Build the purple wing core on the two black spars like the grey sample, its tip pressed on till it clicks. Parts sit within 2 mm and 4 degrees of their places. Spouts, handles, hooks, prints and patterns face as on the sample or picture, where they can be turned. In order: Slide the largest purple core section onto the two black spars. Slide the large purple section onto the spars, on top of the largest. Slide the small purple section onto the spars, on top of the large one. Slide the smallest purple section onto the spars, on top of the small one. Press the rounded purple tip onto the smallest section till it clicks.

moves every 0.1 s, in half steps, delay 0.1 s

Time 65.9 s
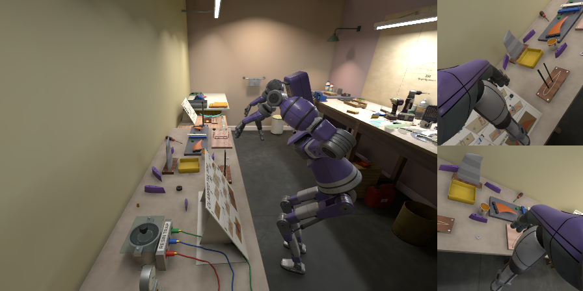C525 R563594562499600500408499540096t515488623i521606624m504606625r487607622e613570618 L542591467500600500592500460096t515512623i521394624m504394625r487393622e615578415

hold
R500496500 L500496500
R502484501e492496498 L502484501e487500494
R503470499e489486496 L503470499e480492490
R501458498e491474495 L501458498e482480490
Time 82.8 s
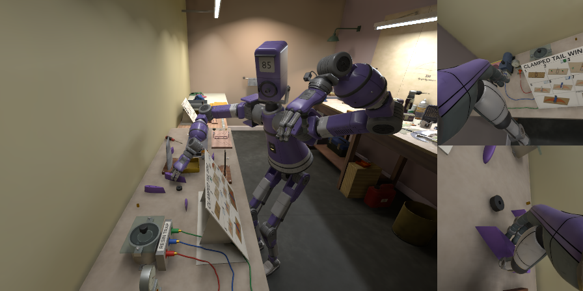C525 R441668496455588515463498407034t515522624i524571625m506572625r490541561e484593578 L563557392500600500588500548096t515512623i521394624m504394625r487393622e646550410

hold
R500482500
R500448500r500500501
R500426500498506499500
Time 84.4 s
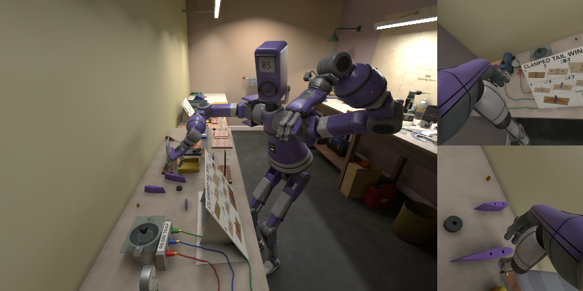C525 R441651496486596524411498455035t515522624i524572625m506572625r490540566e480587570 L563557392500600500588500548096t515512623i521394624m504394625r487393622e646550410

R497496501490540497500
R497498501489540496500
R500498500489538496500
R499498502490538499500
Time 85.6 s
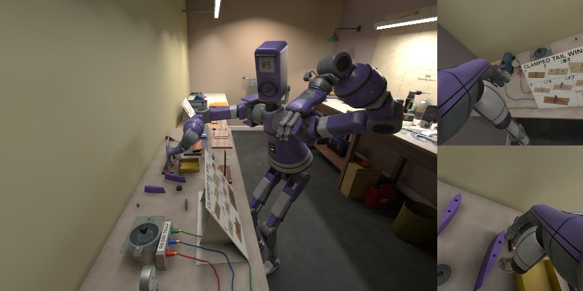C525 R441650497499600502409498542035t515522624i524572625m506572625r490540566e479592559 L563557392500600500588500548096t515512623i521394624m504394625r487393622e646550410

R501502503492540506500
R500502500492540506500
R499502502491538508500e500502481
R502502501493540508500e498490479
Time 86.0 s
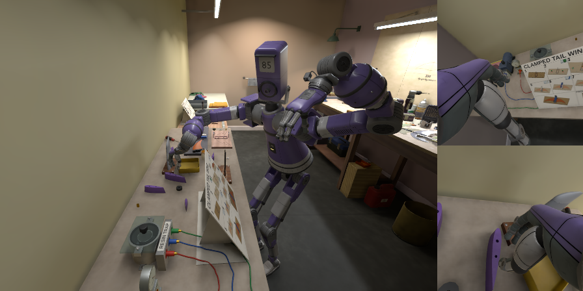C525 R441650497495600496426499567035t515522624i524572625m506572625r490540566e479594555 L563557392500600500588500548096t515512623i521394624m504394625r487393622e646550410

R502502501493540508500e496478474
R502504501493540508500e496476474
R502502501494540511500e498476474
R502500501494540511500e499476470
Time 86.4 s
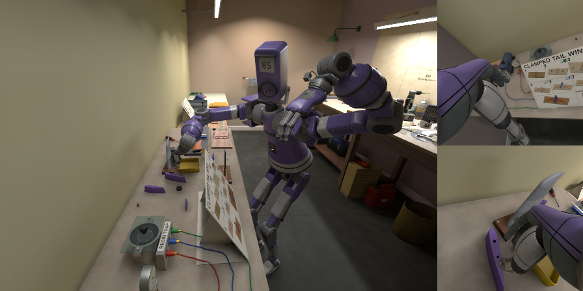C525 R441651497487599493449499586035t515522624i524572625m506572625r490540566e479591550 L563557392500600500588500548096t515512623i521394624m504394625r487393622e646550410

R500500500494540511500e500476466
R500502500497538510500e502478467
R503504499497538510500e503478465
R503502499498540512500e504480461
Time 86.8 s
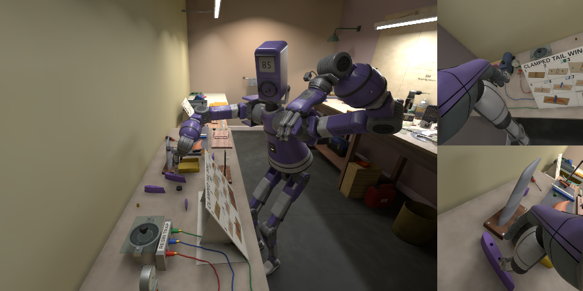C525 R441651497477597495476499597035t515522624i524572625m506572625r490540566e479586543 L563557392500600500588500548096t515512623i521394624m504394625r487393622e646550410

R503502499498540512500e505482458
R501502498501540511500
R501502498501540511500e508500461
R503504499501540511500e509500459
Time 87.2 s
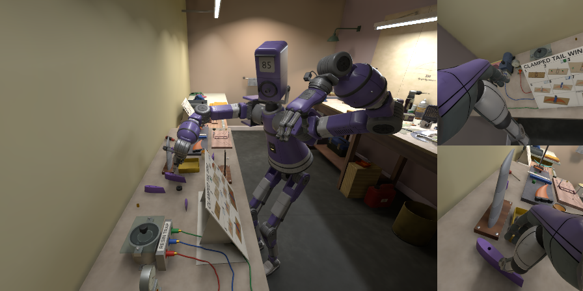C525 R441652497469595503506499600035t515522624i524572625m506572625r490540566e480583535 L563557392500600500588500548096t515512623i521394624m504394625r487393622e646550410

R501502498500540513500
R501508498501534511500
R500520500502526507500
R498520499503516503500
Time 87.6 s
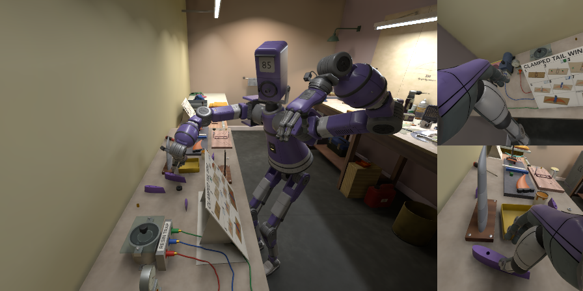C525 R441653497463592512532500595035t515522624i524572625m506572625r490540566e482585528 L563557392500600500588500548096t515512623i521394624m504394625r487393622e646550410

R500512500
hold
hold
hold
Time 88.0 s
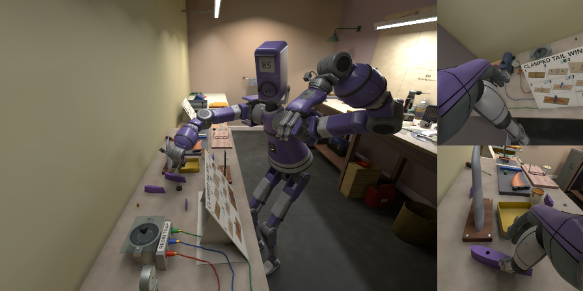C525 R441655497463592515537499593035t515522624i524572625m506572625r490540566e483588525 L563557392500600500588500548096t515512623i521394624m504394625r487393622e646550410

R496518499499500502500
R494538500497500503500
R496550501
R498548499499500502500
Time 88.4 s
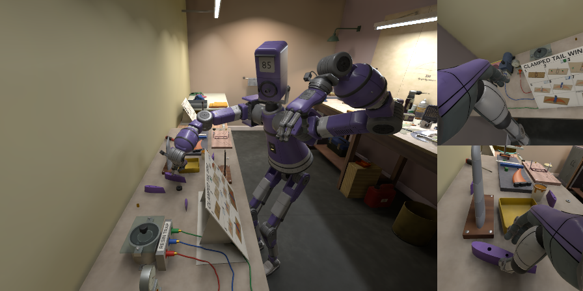C525 R440660497462591514537501593035t515522624i524572625m506572625r490540566e484590524 L563557392500600500588500548096t515512623i521394624m504394625r487393622e646550410

R501538498
R500524500
R500510500
hold
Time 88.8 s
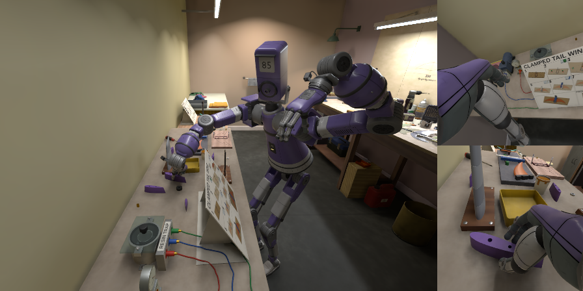C525 R440667497461591514537501593035t515522624i524572625m506572625r490540566e485595522 L563557392500600500588500548096t515512623i521394624m504394625r487393622e646550410

R500500500
hold
Rt500502500i500497500m500497500
Rt500504500i500495500m500495500
Ri500495500
Rt500503500i500494500m500495500
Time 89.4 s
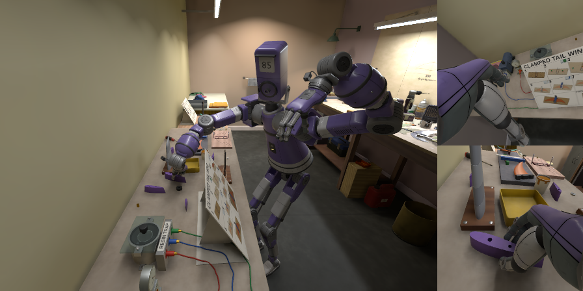C525 R440668497461591514537501593029t515524624i524568625m506569625r490540566e485595522 L563557392500600500588500548096t515512623i521394624m504394625r487393622e646550410

Rt500503500i500495500m500495500
Rt500503500i500494500m500495500
Rt500503500i499494500m500495500
Rt500503500i499494500m501495500
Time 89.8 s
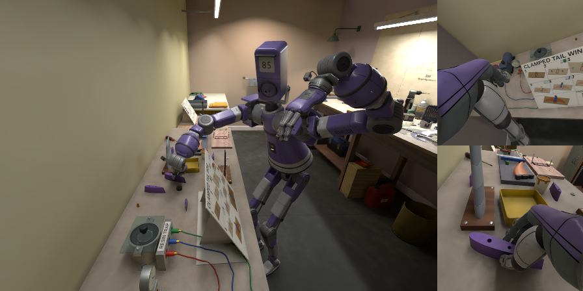C525 R440668497461591514537501593020t515528624i524562626m506563625r490540566e485595522 L563557392500600500588500548096t515512623i521394624m504394625r487393622e646550410

Rt500499500i500499499m501495500
Ri500500499m500495500
Rt500502499i500497499m500499499
Rt501513498i499493499m499497498r500500499
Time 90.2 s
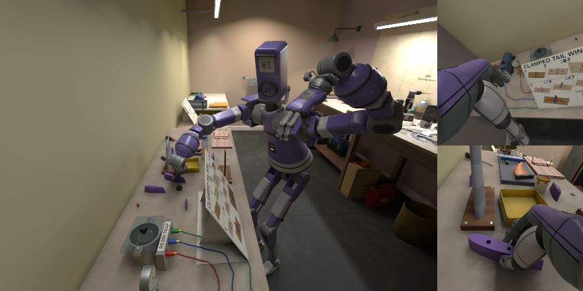C525 R440668497461591514537501593018t515526624i524560625m507558626r490540566e485595522 L563557392500600500588500548096t515512623i521394624m504394625r487393622e646550410

Rt502522494i498489497m499493496r500500497
Rt502526491i497487495m499490495
R500496500t502524492r500500497
R500470500t503524492i498486495m500489495r500500497
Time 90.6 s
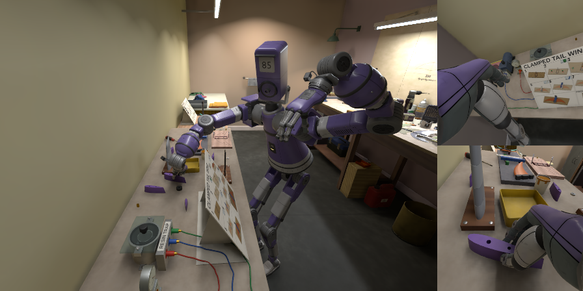C525 R440667497461591514537501593014t515530624i523559626m506558625r490540563e485595522 L563557392500600500588500548096t515512623i521394624m504394625r487393622e646550410

R503440499500498500500
R506416495500488500500i498486495r500500497
R508402494501478498500e483424533
R509396490500472500500r500501497e490410531
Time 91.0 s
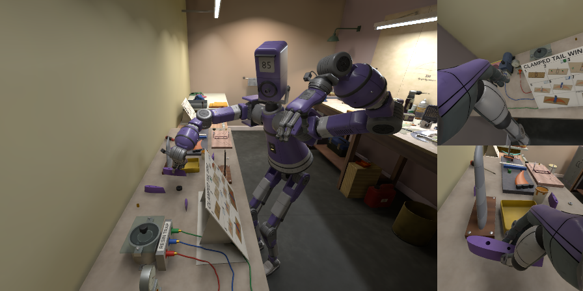C525 R440654496460591512531501595014t514529624i525558626m507558625r490540560e483588526 L563557392500600500588500548096t515512623i521394624m504394625r487393622e646550410

R512396487500468500500e497408522
R519400479501466498500e505416518
R528406471503466499500r500501498e512418508
R538412459502466501500e520422496
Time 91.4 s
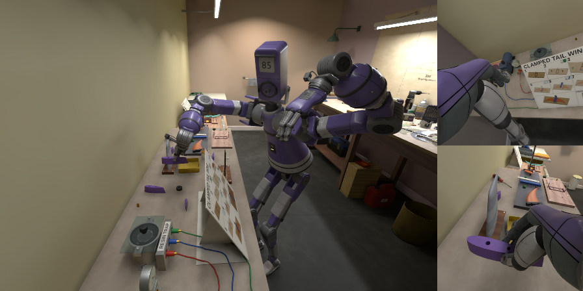C525 R443635493459591503511501599014t514529624i525558626m507558625r490541558e482569531 L563558392500600500588500548096t515512623i521394624m504394625r487393622e646550410

R547424450500466500500e526426483
R554436442501466498500e530436478
R555444440501468498500e529450474
R548458446500474500500
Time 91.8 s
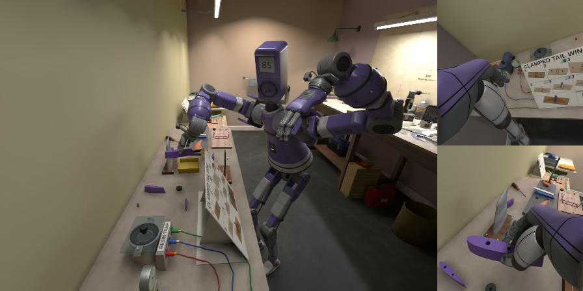C525 R454616481459591492482500598014t514529624i525558626m507558625r490542556e487553529 L563558392500600500588500548096t515512623i521394624m504394625r487393622e646550410

R539468456500478500500
R520486477t505525491i497486494r500501500
R507496492500496500500
R501500498
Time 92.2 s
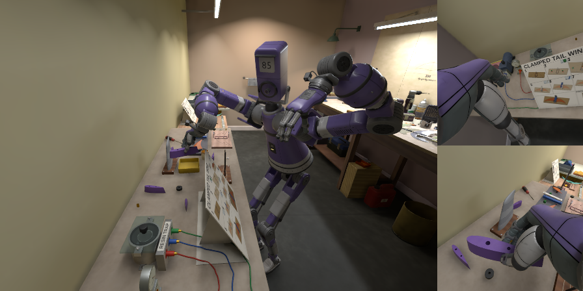C525 R461611473461591488470500595014t515529624i525558626m507558625r490543556e491548525 L563557392500600500588500548096t515512623i521394624m504394625r487393622e646550410

hold
hold
B498498500
B495494500
B492490500
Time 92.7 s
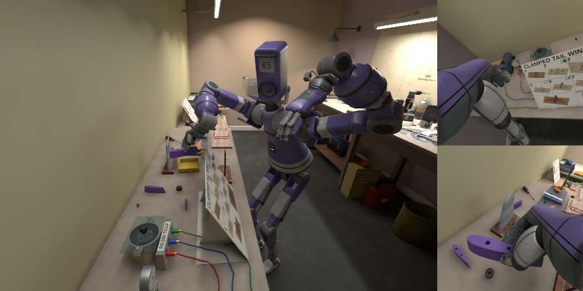C525 R461611473461591488469500595014t515529624i525558626m507558625r490543556e491548525 L563558392500600500588500548096t515512623i521394624m504394625r487393622e646550410

B490485500
B487481500
B484478500
B482475500
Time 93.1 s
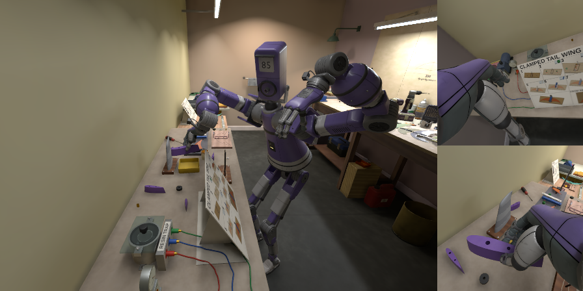C525 R462611479461591488470500595014t515529624i525558626m507558625r490543556e492548532 L563557398500600500588500548096t515512623i521394624m504394625r487393622e647550417

B479471500
B477468500
R499500502 B475465500
B475464501
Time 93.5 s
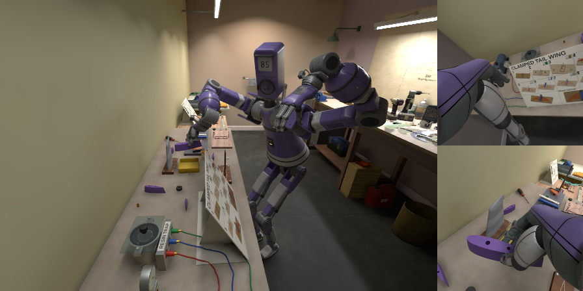C525 R464611495461591488470500595014t515529624i525558626m507558625r490543556e494548547 L565558414500600500588500548096t515512623i521394624m504394625r487393622e649550432

B474463501
B473462500
Rt505525491i496485494m499490496 B472461500
B472461500
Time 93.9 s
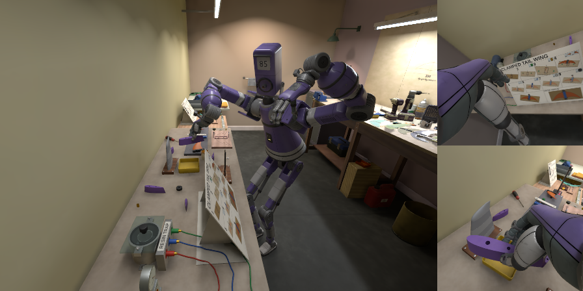C525 R466611514461591488469500595014t515529624i525558626m507558625r490543556e496548566 L568558433500600500588500548096t515512623i521394624m504394625r487393622e651551451

B473462500
B473463500
B475465500
B476466500
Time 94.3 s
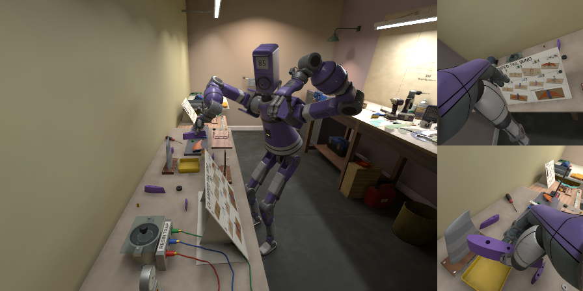C525 R469611535461591487469500595014t516529624i525558626m507558625r490543556e498548586 L570557454500600500588500548096t515512623i521394624m504394625r487393622e654550471

B477468500
B479472501
B482475501
B485478500
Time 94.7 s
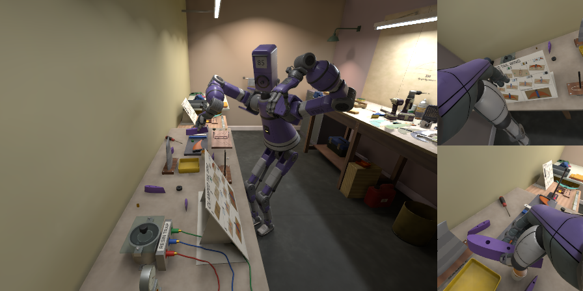C525 R471611550461591487469500595014t516529624i525558626m507558625r490543556e500548603 L572557469500600500588500548096t515512623i521394624m504394625r487393622e656550488

B487482500
B490486500
B493490500
B496494500
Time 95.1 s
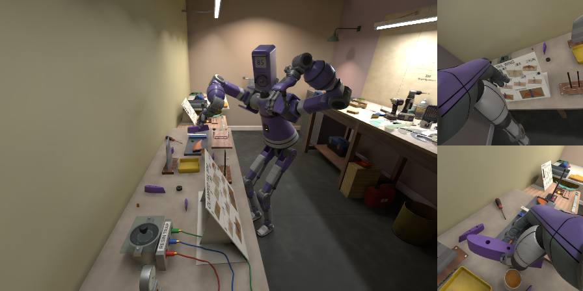C525 R472611561461591487469500595014t516529624i525558626m507558625r490543556e502548613 L573557481500600500587500548096t515512623i521394624m504394625r487393622e657551498

hold
hold
hold
hold
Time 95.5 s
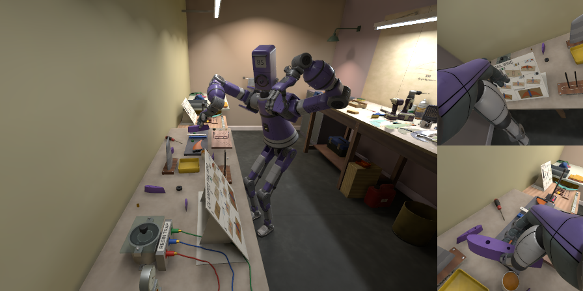C525 R472611563461591487469500595014t516529624i525558626m507558625r490543556e502548614 L574557482500600500587500548096t515512623i521394624m504394625r487393622e657550500

hold
R512500489500490500500
R523502474500478500500
R532504464500470500500
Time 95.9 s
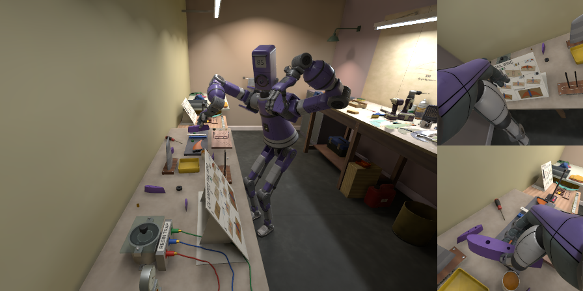C525 R473611562461591486467500594014t516529624i525558626m507558625r490543556e502548614 L574557482500600500587500548096t515512623i521394624m504394625r487393622e657550500

R536506459500466500500
R538506458500464500500t505525491i496484493
R538506458497462501500
R536506459497464501500
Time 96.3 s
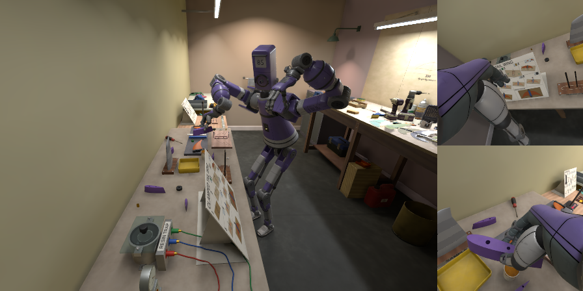C525 R480612554465591479448500585014t516529624i525558626m507558625r490543556e503547612 L574557482500600500587500548096t515512623i521394624m504394625r487393622e657550500

R536504459500464500500
R538506458500464500500
R537506457498464499500
R536506459498464499500
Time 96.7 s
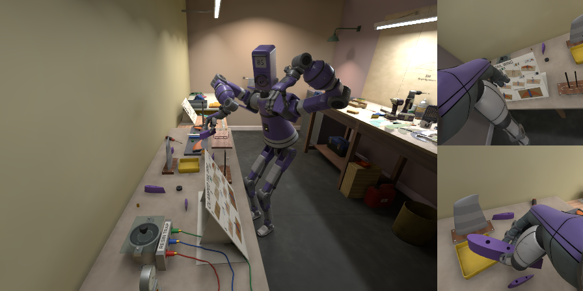C525 R489613544472591469425500566014t516529624i525558626m507558625r490543556e505546609 L574557482500600500587500548096t515512623i521394624m504394625r487393622e657550500

R536506459500464500500
R536506459500464500500
R537506457498464499500e507498490
R537508457498464499500
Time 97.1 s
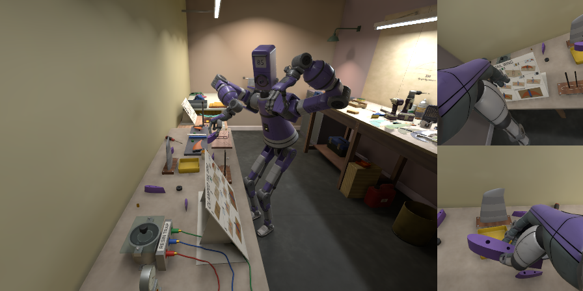C525 R497615535482591462410500543014t516529624i525558626m507558625r490543556e506547607 L574557482500600500587500548096t515512623i521394624m504394625r487393622e657550500

R537508457500464500500
R535506456500464500500t504525491m499492496
R534506458498466499500
R530506465498476499500
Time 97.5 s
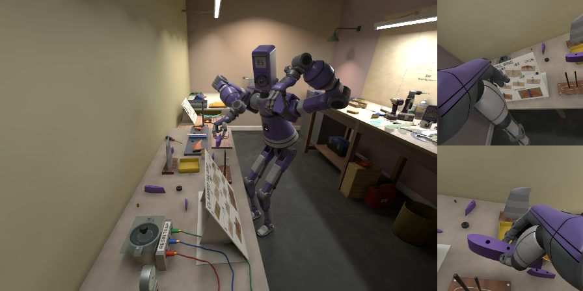C525 R506617525492591459402500518014t516529624i525558626m507558625r490543556e507548605 L574557482500600500587500548096t515512623i521394624m504394625r487393622e657551500

R524504472498484499500
R517502480
R509502490500496500500
R504502495
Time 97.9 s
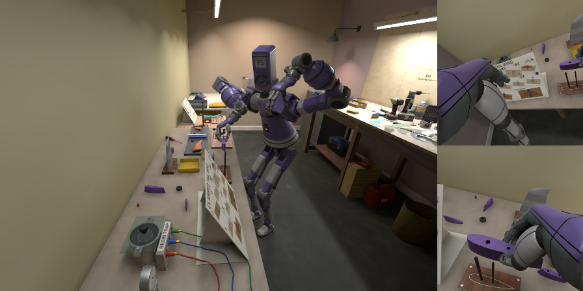C525 R511618519498590457400500505014t516529624i525558626m507558625r490543556e508549602 L574557482500600500587500548096t515512623i521394624m504394625r487393622e657551500

hold
hold
hold
R501500498
R502502494
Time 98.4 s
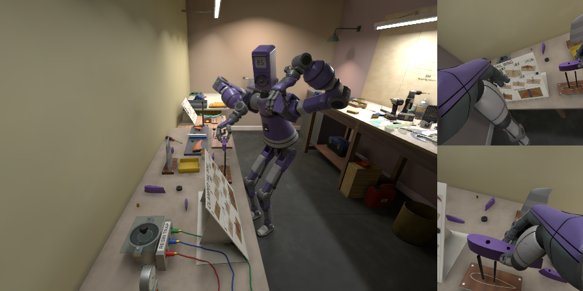C525 R512618518498591458400500504014t516529624i525558626m507558625r490543556e508549601 L574557482500600500587500548096t515512623i521394624m504394625r487393622e657551500

R502504492500498500500
R503506490
R501506490
R501504490499498497500
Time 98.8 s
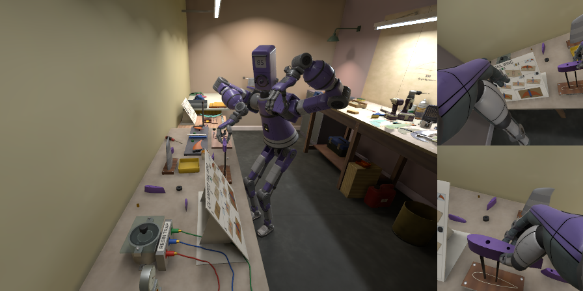C525 R512619516499591458400500503014t516529624i525558626m507558625r490543556e509550600 L574557482500600500587500548096t515512623i521394624m504394625r487393622e657551500

R501504490
R502504492500498500500
R502506492500498500500e495516494
R502508492e492526493
